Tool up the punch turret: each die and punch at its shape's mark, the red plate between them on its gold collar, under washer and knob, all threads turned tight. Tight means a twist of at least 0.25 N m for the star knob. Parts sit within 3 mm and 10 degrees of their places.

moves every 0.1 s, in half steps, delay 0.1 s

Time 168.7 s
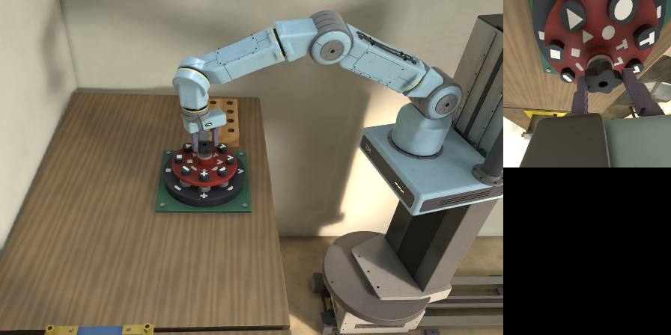C541 R477690485503599489595501532046e552612499

R499500522502598498500
R503500522502598498500
R505500522502598500500
R509500520502598500500
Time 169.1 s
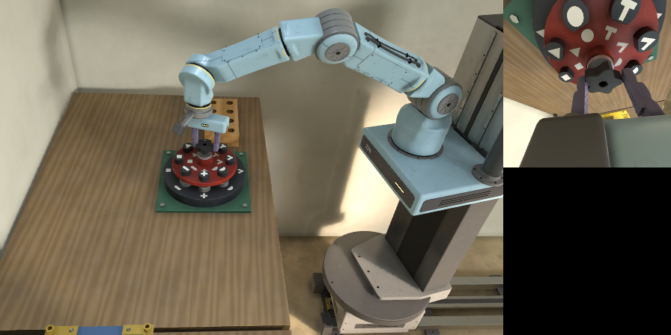C541 R477690489496599489591500459046e556609493

R511500520502598500500
R513500518500596500500
R513498516500590500500
R510498512502568500500
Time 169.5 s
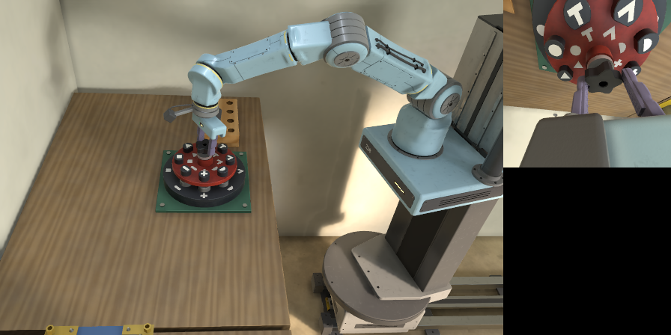C541 R480690491490599494542499409046e560608485

R506498510502540500500
R502498508500518500500
R500498508500506500500
hold
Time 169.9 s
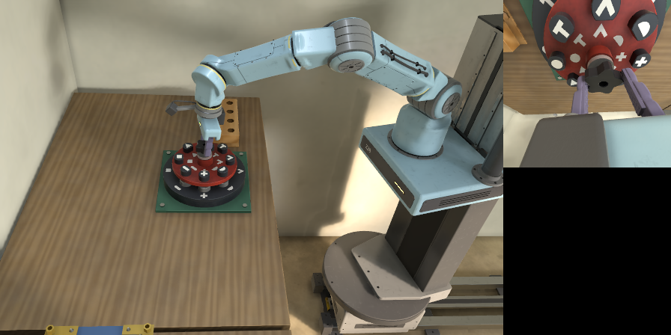C541 R481690491490599496524499403046e561609482

hold
R498498508502500500513
hold
hold
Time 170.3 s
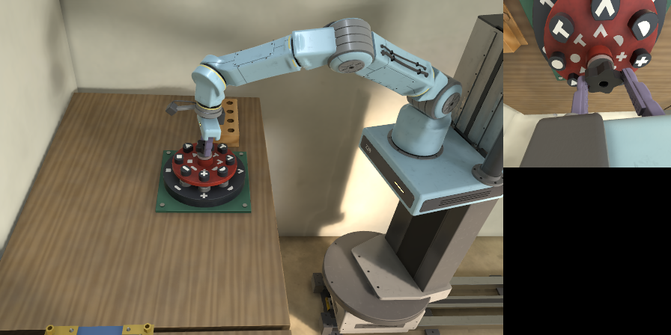C541 R481690492490599497524500403054e561609482

R500500500
hold
hold
R498500502500492498500
